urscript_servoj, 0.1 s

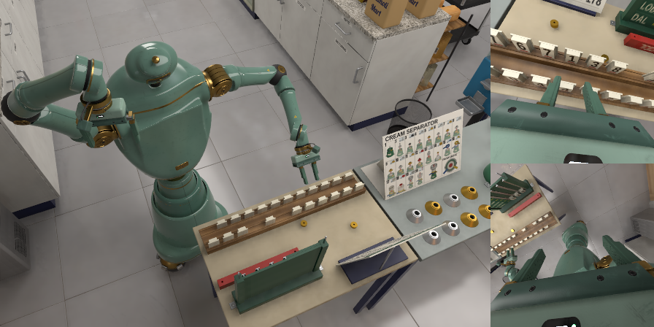R joints 170 33 -117 82 -100 153 -173, 337 -221 633, 5 -1 -100, -43 -90 -2, 110. L joints -9 73 -8 108 59 -34 30, 473 445 91, 70 -12 -70, -16 -99 0, 43. Torso joints 351. Base. Camera 1068 -272 1364, -51 33 -79, 54 84 0
servoj([2.9688, 0.5820, -2.0460, 1.4360, -1.7520, 2.6723, -3.0136]) # right
rq_move(0) # right
servoj([-0.1638, 1.2700, -0.1328, 1.8833, 1.0361, -0.5958, 0.5211]) # left
rq_move(156) # left
set_torso([0.351])
set_base([0.000, 0.000, 0.0000])

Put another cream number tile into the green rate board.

servoj([2.9701, 0.5817, -2.0469, 1.4360, -1.7525, 2.6733, -3.0150]) # right
servoj([-0.1610, 1.2530, -0.1685, 1.8262, 1.0412, -0.5302, 0.4496]) # left
set_base([0.000, 0.000, 0.0001])
